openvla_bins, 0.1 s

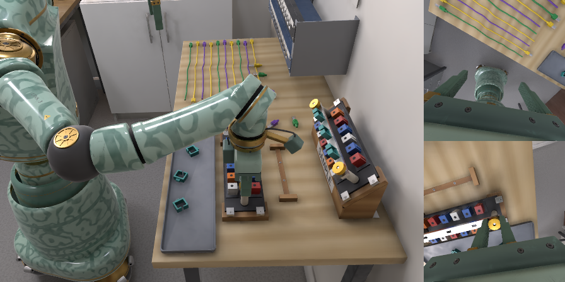R 70 91 708, 4 75 66, -4 67 -75, 23. L -167 -368 1018, 4 74 67, 27 63 -72, 110. Camera 625, -4 -74 -67

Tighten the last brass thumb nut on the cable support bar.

128 128 128 130 158 154 0 128 128 128 128 128 128 255
